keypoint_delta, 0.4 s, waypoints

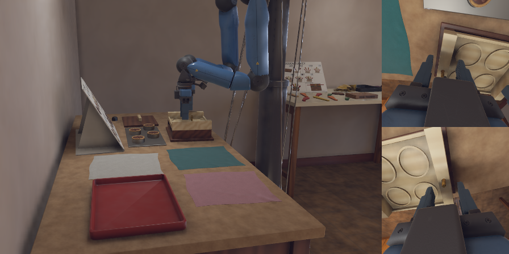R -7 343 1810, 0 100 0, -15 0 99, 50. L -26 343 1602, 0 100 0, -15 0 99, 50. Base. Camera 460, 0 24 97, 100 -1 0

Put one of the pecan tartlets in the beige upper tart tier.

R500482499499501501499501501 L500482500499500500499501500 B500500500
